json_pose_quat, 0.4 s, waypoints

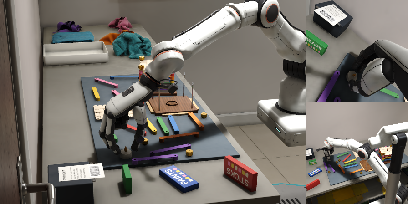R 790 343 46, 0 0 -100, 100 4 0, 33, tips 21 39 176, 34 94 178, 9 93 178, -14 57 94, -31 56 85. Base. Camera 981 1706 711, -18 -92 -36, -98 20 0
{"arm": {"position": [0.790, 0.343, 0.046], "rotation": [0.001, -0.693, -0.721, 0.000], "gripper": 0.033, "thumb": [0.021, 0.039, 0.176], "index": [0.034, 0.094, 0.178], "middle": [0.009, 0.093, 0.178], "ring": [-0.014, 0.057, 0.094], "little": [-0.031, 0.056, 0.085]}, "base": [0.000, 0.000, 0.000]}

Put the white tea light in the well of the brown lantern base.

{"arm": {"position": [0.790, 0.344, 0.033], "rotation": [0.002, -0.690, -0.724, 0.002], "gripper": 0.026, "thumb": [0.022, 0.044, 0.175], "index": [0.034, 0.090, 0.178], "middle": [0.009, 0.089, 0.177], "ring": [-0.014, 0.057, 0.092], "little": [-0.030, 0.056, 0.083]}}
